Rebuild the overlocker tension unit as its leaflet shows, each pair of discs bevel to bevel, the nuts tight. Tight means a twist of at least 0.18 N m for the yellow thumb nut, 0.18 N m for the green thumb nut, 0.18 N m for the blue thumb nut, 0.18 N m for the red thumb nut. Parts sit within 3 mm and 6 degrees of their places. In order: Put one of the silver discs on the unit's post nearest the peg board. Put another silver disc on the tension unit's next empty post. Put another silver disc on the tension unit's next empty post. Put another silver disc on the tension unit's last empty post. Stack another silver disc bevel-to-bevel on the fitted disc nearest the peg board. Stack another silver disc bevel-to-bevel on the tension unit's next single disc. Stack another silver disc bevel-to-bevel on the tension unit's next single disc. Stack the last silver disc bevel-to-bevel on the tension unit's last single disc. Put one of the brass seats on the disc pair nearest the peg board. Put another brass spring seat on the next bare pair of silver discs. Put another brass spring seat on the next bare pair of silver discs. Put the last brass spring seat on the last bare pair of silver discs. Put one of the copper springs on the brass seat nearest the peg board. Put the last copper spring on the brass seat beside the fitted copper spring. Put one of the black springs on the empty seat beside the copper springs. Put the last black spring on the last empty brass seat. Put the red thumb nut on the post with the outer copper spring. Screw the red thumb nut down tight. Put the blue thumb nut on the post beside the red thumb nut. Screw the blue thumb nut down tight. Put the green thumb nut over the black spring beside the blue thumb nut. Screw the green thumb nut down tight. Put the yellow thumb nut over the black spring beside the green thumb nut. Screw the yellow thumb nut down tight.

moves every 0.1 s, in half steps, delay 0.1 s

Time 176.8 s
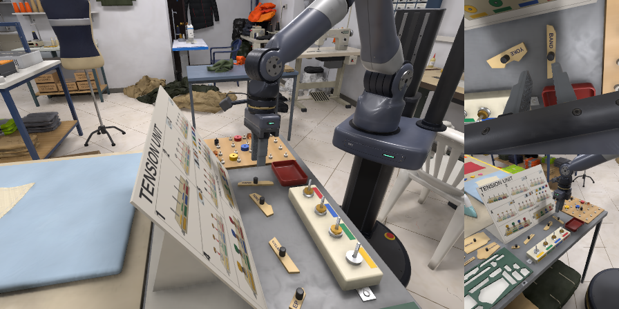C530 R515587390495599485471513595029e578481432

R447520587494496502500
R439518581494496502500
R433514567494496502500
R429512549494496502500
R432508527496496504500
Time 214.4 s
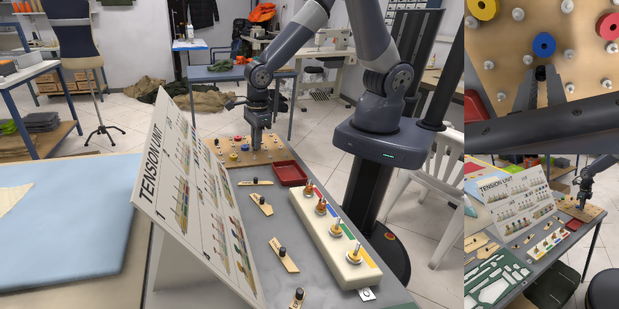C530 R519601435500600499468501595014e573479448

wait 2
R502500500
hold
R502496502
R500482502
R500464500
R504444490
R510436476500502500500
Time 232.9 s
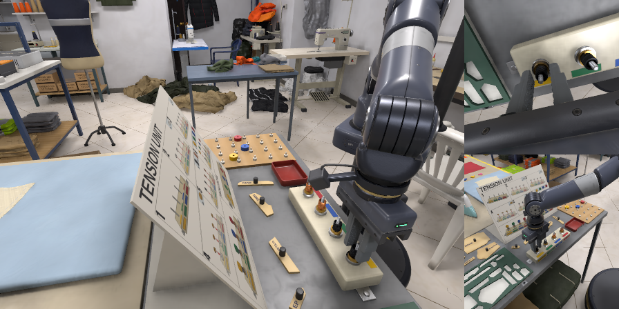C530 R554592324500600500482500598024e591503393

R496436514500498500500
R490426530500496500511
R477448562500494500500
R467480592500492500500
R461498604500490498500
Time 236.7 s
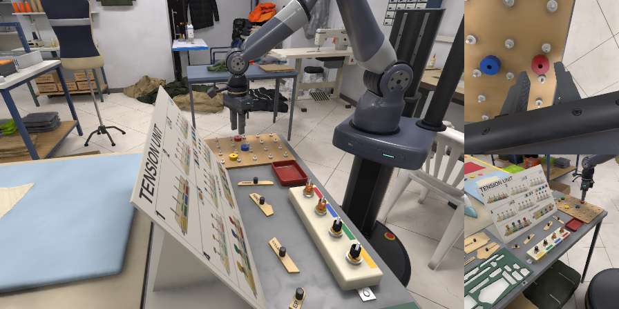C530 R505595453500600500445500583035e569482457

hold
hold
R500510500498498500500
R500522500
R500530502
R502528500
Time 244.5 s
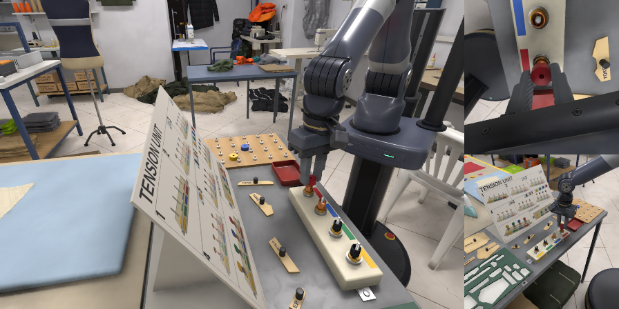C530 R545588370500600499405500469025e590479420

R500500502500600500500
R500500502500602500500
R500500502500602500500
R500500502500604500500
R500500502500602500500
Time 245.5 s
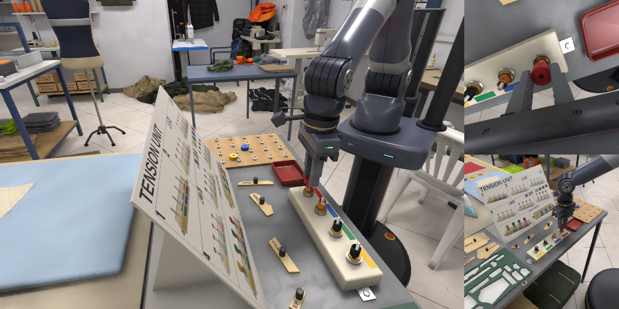C530 R545588369500600499502501600025e590479420

R500500504500602500500
R500500504502602500500
R500500504502602500500
R500500504500602500500
R500500504500602500500
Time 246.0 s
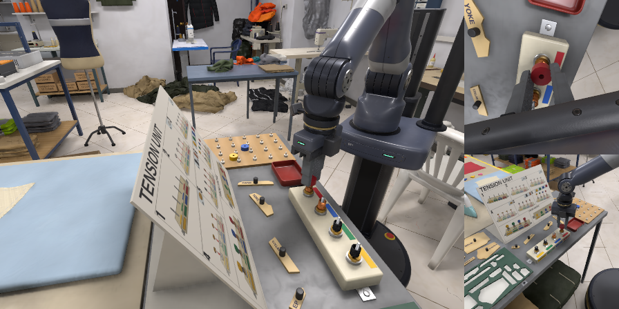C530 R545588369500600499582501557025e590479420

R500500504500604500500
R500500504500602500500
R500500504500600498500
R500500504500594498510
R500500504500560498508
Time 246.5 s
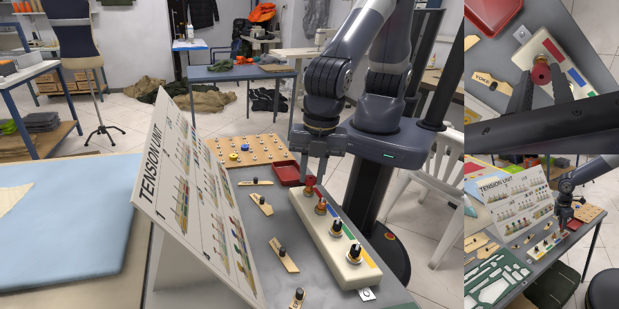C530 R545588369500600499594500466026e590479420

R500500504500522500500
R502498502500504500500
R502498502500492500500
R500498500500454500500
R500498502500414500500
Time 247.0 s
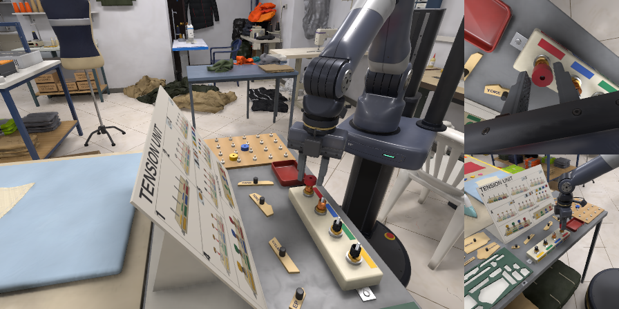C530 R545589370500600499589500455033e590479420

R500498502500394500500
R500498502500390500500
R500500502500390500500
R502500502498390500500
R502498502498390500500
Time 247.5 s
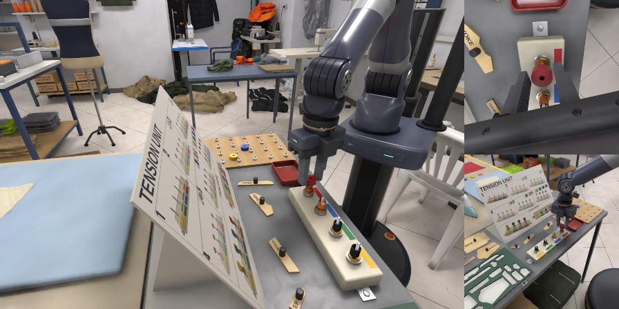C530 R545589370500600499587500550033e590479420

R500498502500390500500
R500500502500390500500
R500500500500390500500
R500498502500390500500
R502498502500390500500
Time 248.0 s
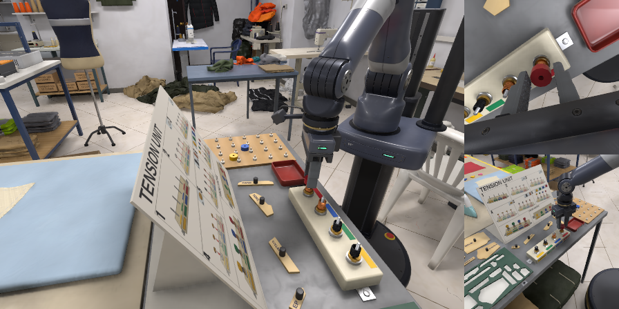C530 R545589370500600499502501600033e590479420

R500498502500390500500
R500498502500390500500
R500498502500390500500
R500500502500392500500
R500500502500390500500
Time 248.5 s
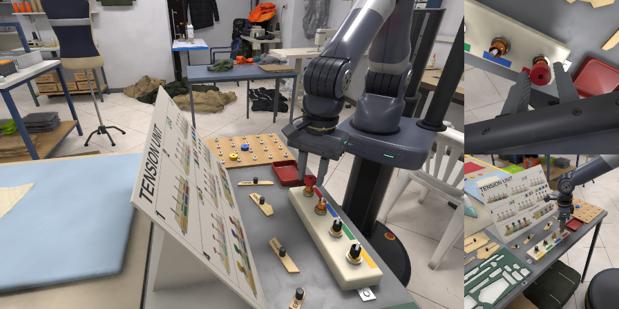C530 R545588370500600499416500554033e590479420

R502498502500388500500
R502498502498392500500
R500498500498390500500
R500498502500388500500
R500500502500390500500
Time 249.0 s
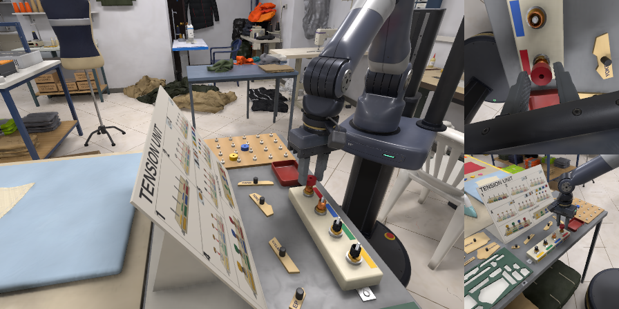C530 R545588370500600499411500455033e590479420

R500500502500390500500
R500498502500390500500
R502498502500390500500
R500498500498390500500
R500498502498390500500
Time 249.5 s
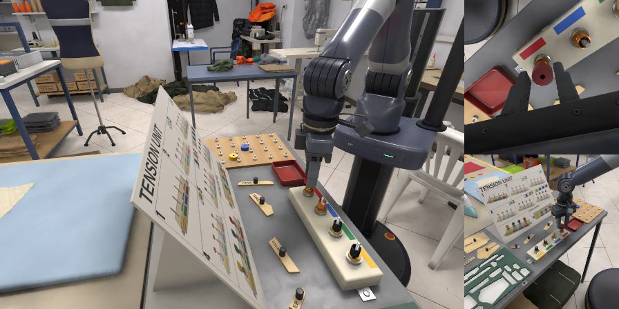C530 R545588370500600500493500400033e590479420

R500498502498398502500
R500500502500438502500
R502500502500478500500
hold
R500498502500500500493
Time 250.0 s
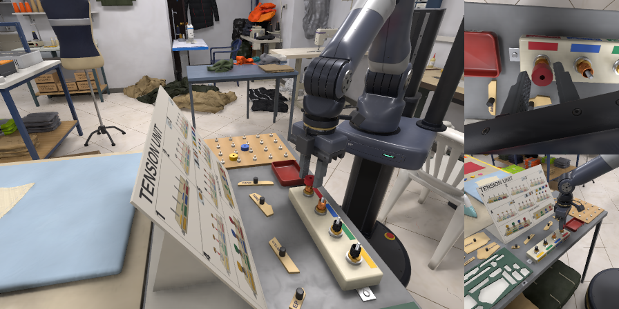C530 R545589370500600499550499414033e590479420

hold
hold
R500498504500500500493
hold
hold
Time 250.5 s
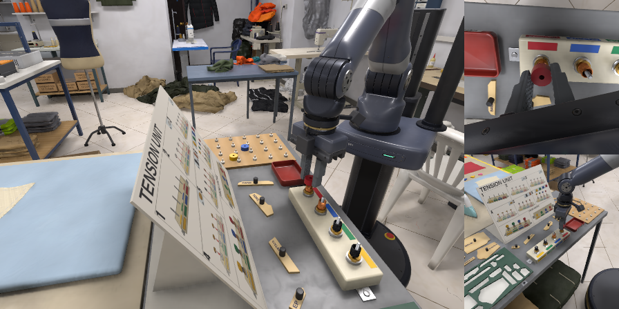C530 R545588369500600499550499414026e590479420

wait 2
R500498504500546500500
R500500504500592500500
R500498504500610500500
R500498504500612500500
R500498504500612500500
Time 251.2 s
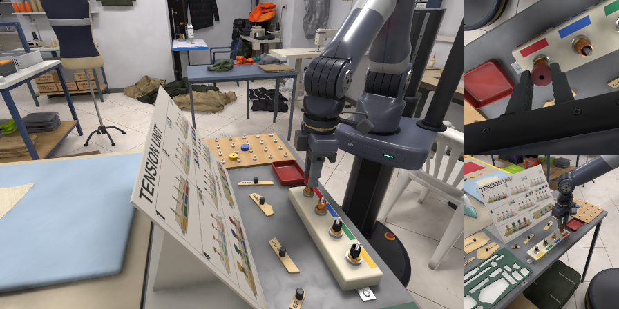C530 R545589369500600499489499401026e590479420

R500498504500612500500
R500500504500612500500
R500500504500612500500
R500498504500612500500
R500498504500610500500
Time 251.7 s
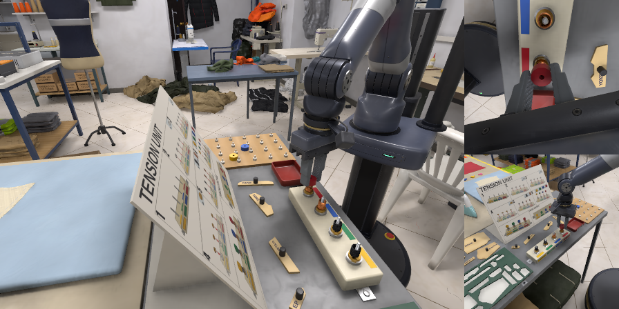C530 R545589369500600499409500458026e590479420

R500498504500612500500
R500498504500614500500
R500500504500612500500
R500500504500612500500
R500498504500610500500
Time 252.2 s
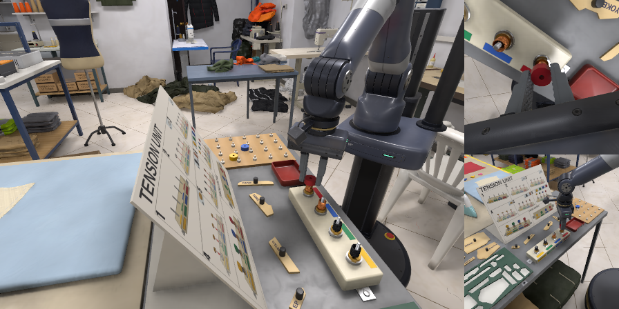C530 R545589369500600499418500557026e590479420

R500498504500610500500
R500498504500610500500
R500498504500612500500
R500500504500612500500
R500500504500612500500
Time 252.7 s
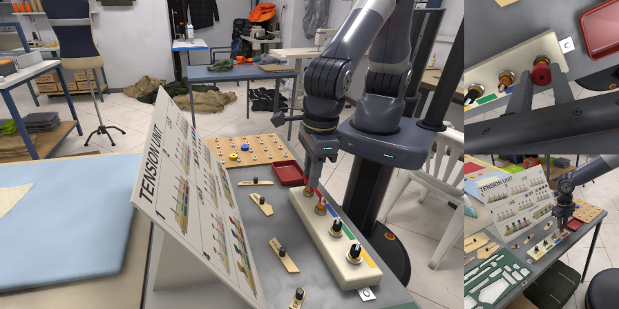C530 R545589369500600499505501600026e590479420

R500498504500612500500
R500498504500610500500
R500498504500612500500
R500500504500614500500
R500500504500612500500
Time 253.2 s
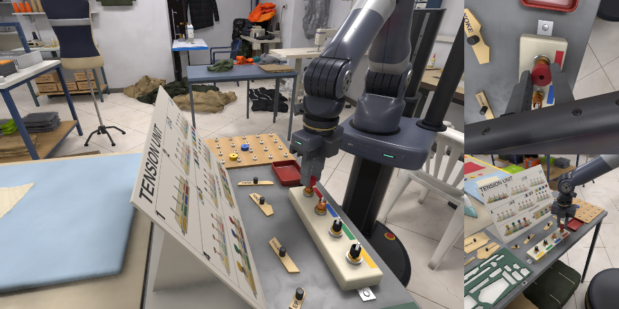C530 R545589369500600499588500547026e590479420

R500500504500612500500
R500498504500610500500
R500498504500604500510
R500498504500568500507
hold
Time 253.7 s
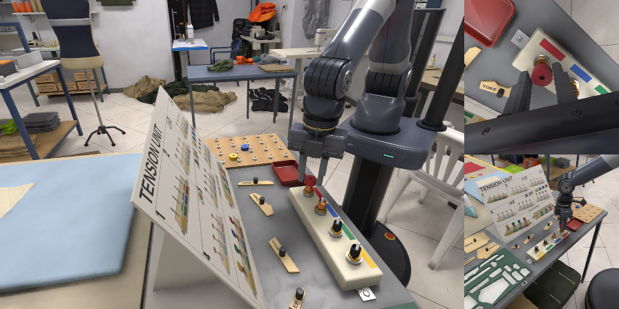C530 R545589370500600499589500454033e590479420

R502500500500504500500
R502500500500494500500
R500498502500454500500
R500498502500412500500
R500498502500394500500
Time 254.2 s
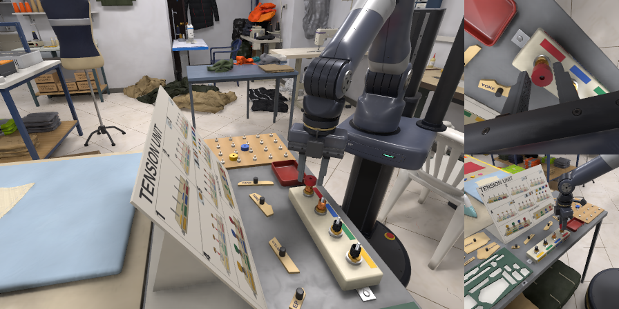C530 R545589370500600499596500471033e590479420

R500500502500390500500
R500500502500390500500
R500498502500390500500
R502498502500390500500
R502498502500390498500
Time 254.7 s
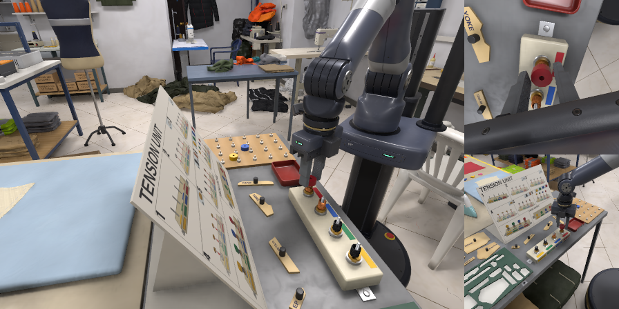C530 R545589370500600500575501567033e590479420

R500500502500390498500
R500500502498390500500
R500498500498390500500
R500498502500390500500
R500498502500390500500
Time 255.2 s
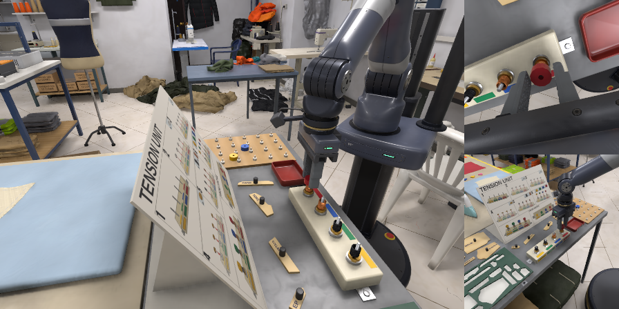C530 R545589370500600499482501598033e590479420

R502498502500390500500
R500498502500390500500
R500500502500390500500
R500500502500390500500
R502498502500388500500
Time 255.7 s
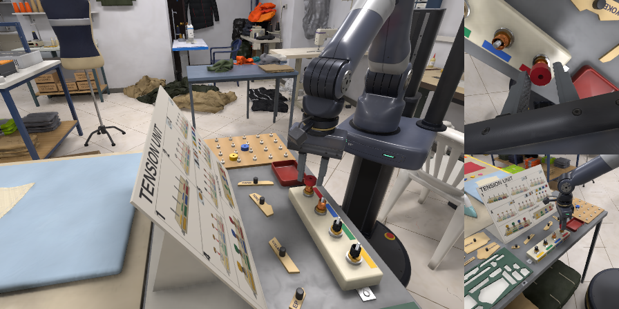C530 R545589370500600500406500535033e590479420

R502498502500390500500
R500498502498392500500
R500500502498390500500
R500498502500392500500
R500498502500390500500
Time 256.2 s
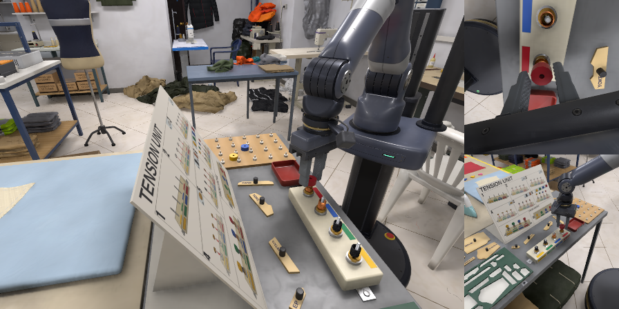C530 R545589370500600499421500438033e590479420

R500498500500388500500
R500500502500392500500
R500500502498390500500
R500498502498392500500
R500498502500398502500
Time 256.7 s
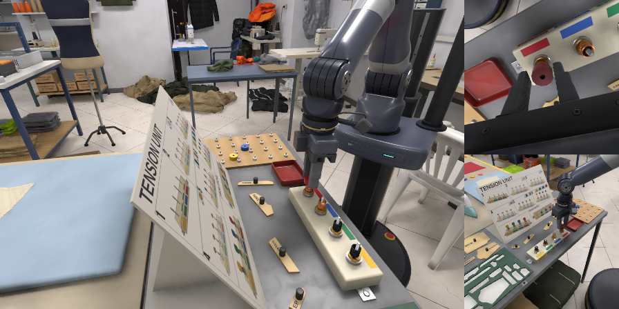C530 R545589370501600499513499401033e590480420

R502498502500434502500
hold
hold
R500500502500500498493
hold
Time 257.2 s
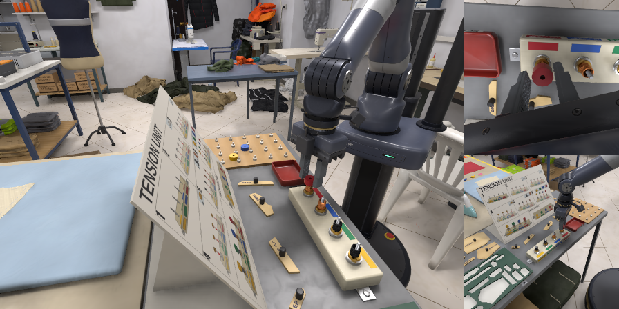C530 R545589370500600499550500413033e590479420

hold
R500498502500500502493
hold
hold
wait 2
R500498504500546500500
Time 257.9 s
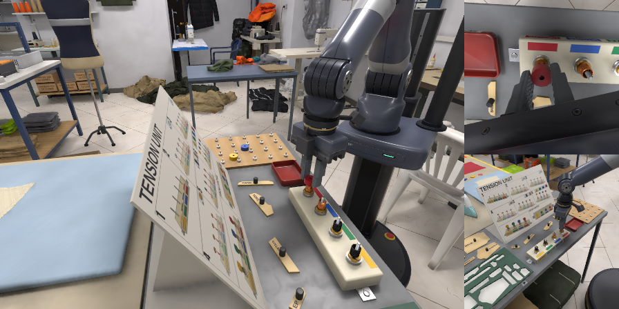C530 R545589369500600499550499413025e590479420

R500498504500592500500
R500498504500610500500
R500498504500612500500
R500498504500612500500
R500498504500612500500
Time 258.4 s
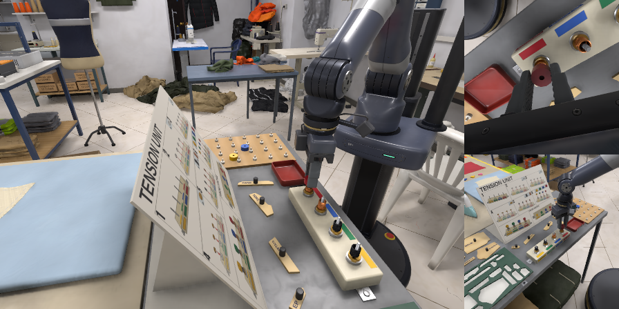C530 R545589369500600499479499402025e590479420

R500498504500610500500
R500498504500612500500
R500498504500610500500
R500498504500612500500
R500498504500610500500
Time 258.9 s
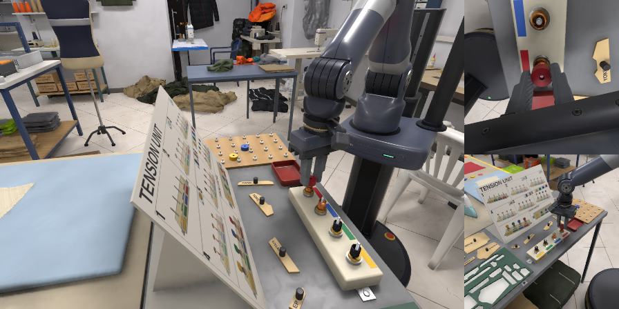C530 R545589369500600499405500468025e590479420

R500498506500610500500
R500498506500610500500
R500498506500612500500
R502498504500612498500
R502498504500612498500
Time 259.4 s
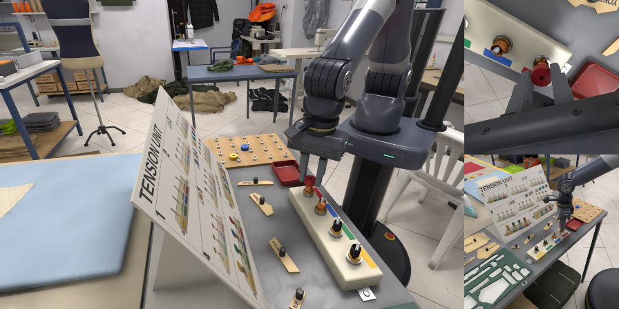C530 R545589369500600499423500564025e590479420

R502498504500610498500
R502498504500612500500
R502498504500610500500
R502498504500612498500
R502498504500610498500
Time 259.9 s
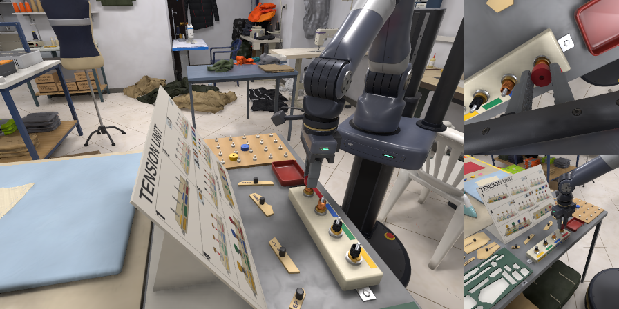C530 R545589369500600499516501599025e590479420

R502498504500612500500
R502498504500610500500
R502498502500608500500
R500498502500610500500
R500498502500610500500
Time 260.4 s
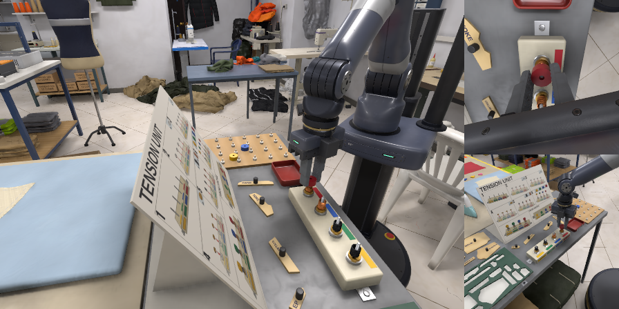C530 R545589370500600499593500537025e590479420

R500498502500612500500
R500498502500604500510
R500498502500564500508
R500498502500524500500
hold
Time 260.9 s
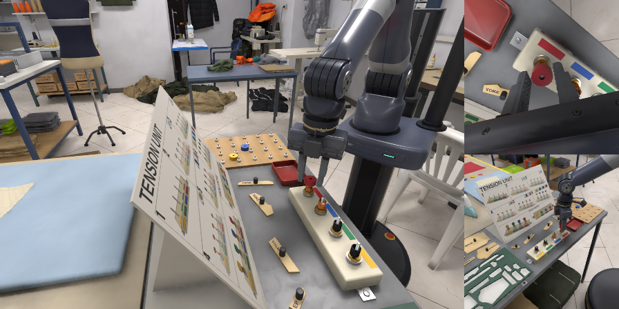C530 R545589370500600499587500451033e590479420

R502500502500492500500
R502500502500454500500
R500498502500412500500
R500498502500394500500
R500498502500392500500
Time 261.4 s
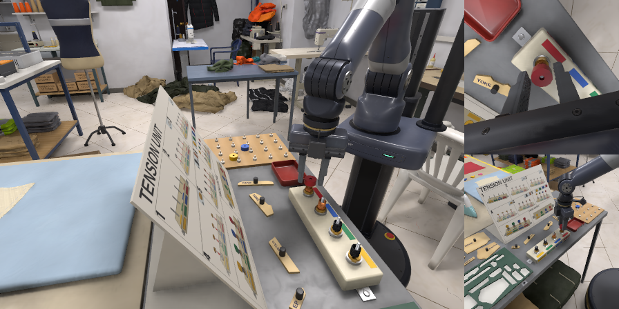C530 R545589370500600499598500481033e590479420

R500500502500390500500
R500500502500390500500
R502498502500390500500
R502498502500390500500
R500498502500390500500
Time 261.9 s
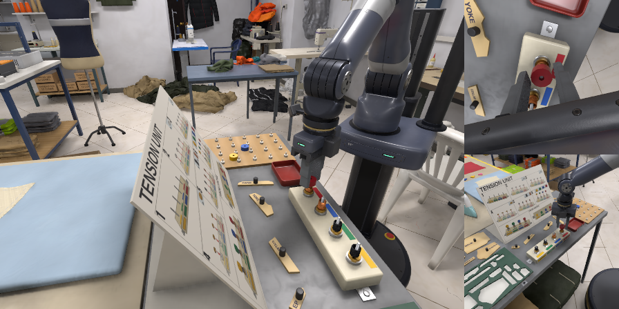C530 R545589370500600499567501574033e590479420

R500500502500390500500
R500498502500390500500
R500498502500390500500
R500498502500388500500
R502500502500392500500
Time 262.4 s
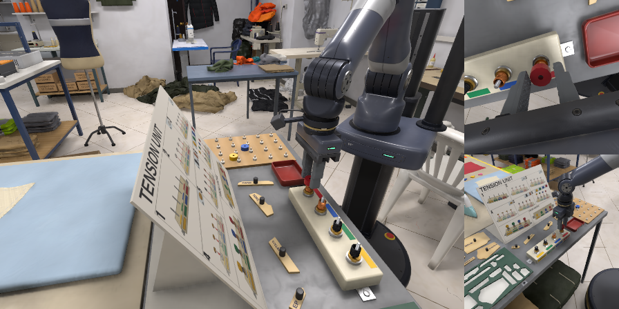C530 R545589370500600499471501596033e590479420

R502500502500390500500
R500498502500390500500
R500498502500392500500
R500498502500390500500
R500500502500390500500
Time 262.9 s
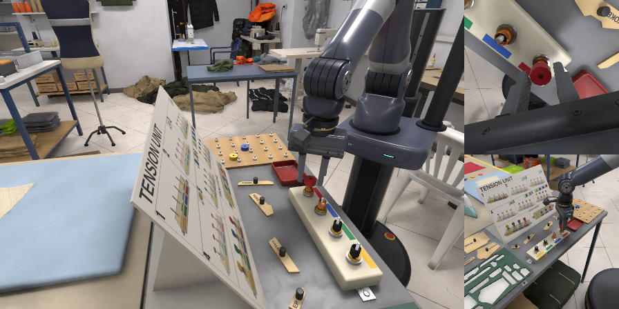C530 R545589370500600499403500525033e590479420

R500500500500390500500
R500498500500390500500
R502498502500390500500
R500498502500392500500
R500498502498390500500
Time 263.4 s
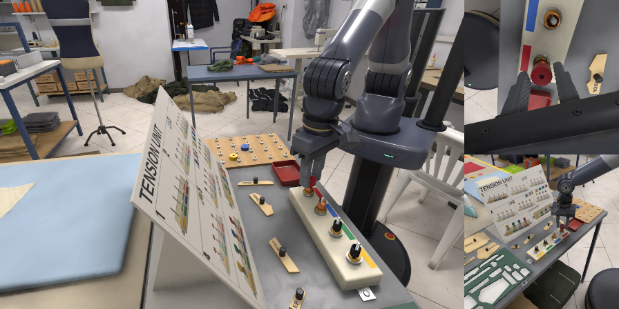C530 R545589370500600500429500430033e590480420

R500498502498390500500
R500498502500390500500
R500500502500390500500
R502500502500398500500
R502498502498438500500
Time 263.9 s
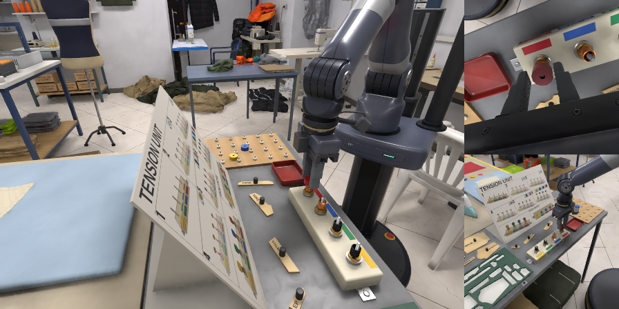C530 R545589370500600500524500403033e590480420

R500498502498478500500
R500498502500496500500
R500500502500500500493
hold
R500498502500500500493
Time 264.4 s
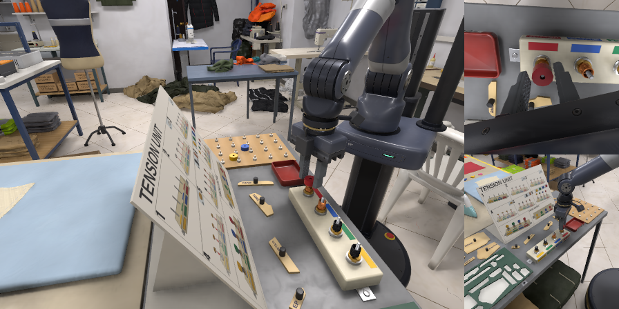C530 R545589370500600499550499413030e590479420

R500498504500500500493
hold
R500498504500500502493
R500498504500500502504
hold
hold
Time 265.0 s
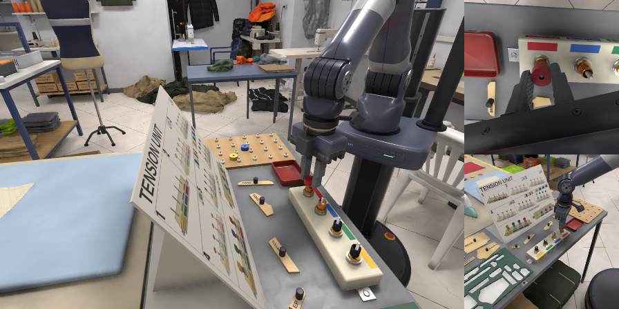C530 R545589369500600499550499413025e590479420

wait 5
R500498504500546500500
R500498504500592500500
R500498504500610500500
R500498504500612500500
R500498504500612500500
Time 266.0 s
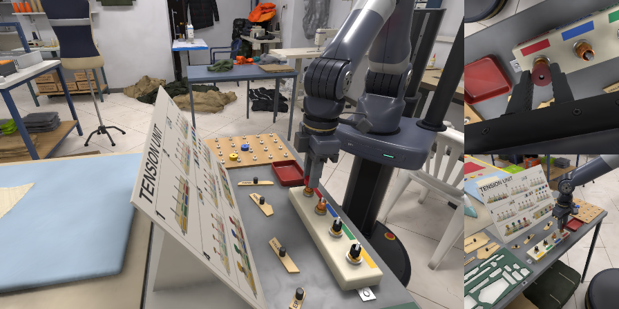C530 R545589369500600499499499400025e590479420

R500498504500612500500
R500498504500612500500
R500498504500610498500
R500498504500612498500
R500498504500612500500
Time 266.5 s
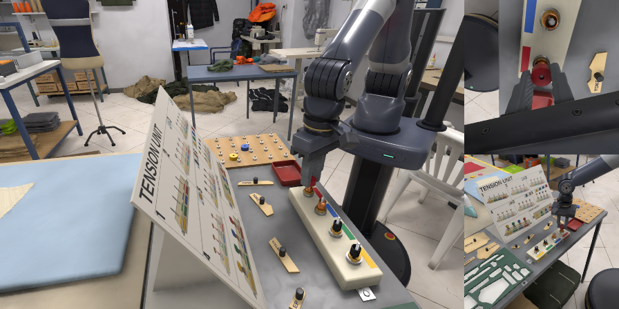C530 R545589369500600499414499449025e590479420

R500498504500612500500
R500498504500612498500
R500498504500610498500
R500498504500612498500
R500498504500614498500
